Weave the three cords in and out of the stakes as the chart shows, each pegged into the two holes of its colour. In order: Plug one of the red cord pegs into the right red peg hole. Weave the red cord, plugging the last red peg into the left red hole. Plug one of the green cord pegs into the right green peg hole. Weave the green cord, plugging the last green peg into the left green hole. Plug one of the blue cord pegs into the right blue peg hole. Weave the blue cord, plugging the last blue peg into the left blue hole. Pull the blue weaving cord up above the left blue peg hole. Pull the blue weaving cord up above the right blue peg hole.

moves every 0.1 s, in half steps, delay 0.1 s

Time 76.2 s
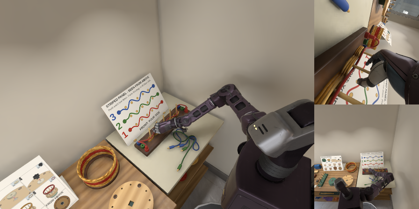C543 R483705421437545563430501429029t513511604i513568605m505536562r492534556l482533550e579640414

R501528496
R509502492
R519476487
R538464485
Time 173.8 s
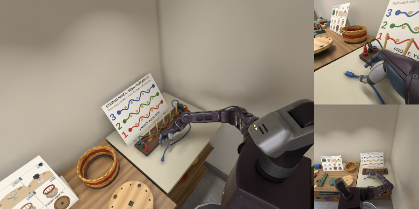C543 R494710391480575437404500529015t513520605i513559606m505537562r492534556l482533550e590668401

hold
hold
hold
R494508485500498500500
R489516473500496500500
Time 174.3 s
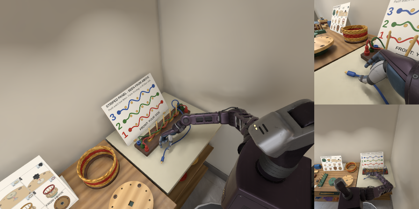C543 R494711390481575436404500529015t513520605i513559606m505537562r492534556l482533550e590669401

R483528457499494502500
R482534453
R486536457500496500500
R492534470
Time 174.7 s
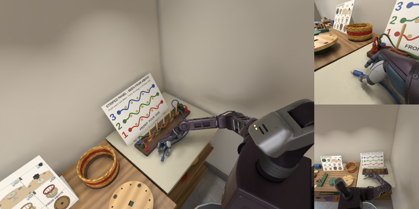C543 R491717382482574435404500526015t513520605i513559606m505537562r492534556l482533550e587673398

R494526482
R498518490
hold
hold
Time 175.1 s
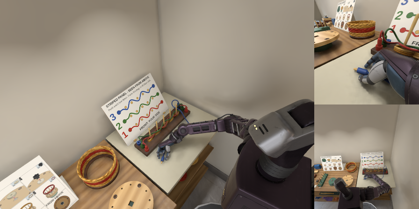C543 R490721379483574435403499525015t514520605i513559606m505537562r492534556l482533550e585676396

Rt499505500i500494500
hold
Ri500494500
Rt499505500i500493500
Rt499505500i500492500
